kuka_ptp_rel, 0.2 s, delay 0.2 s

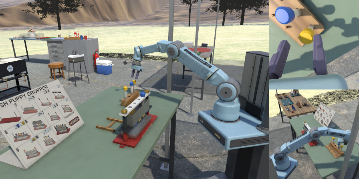R joints 47 54 -12 51 5 87 67, 535 -502 166, 31 14 -94, 42 -91 0, 44. Torso joints 515. Camera 799 1012 596, -17 -93 -33, -98 19 -2

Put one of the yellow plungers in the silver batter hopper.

PTP_REL {A1 0.03, A2 0.12, A3 0.11, A4 1.36, A5 0.81, A6 -1.66, A7 -0.10}
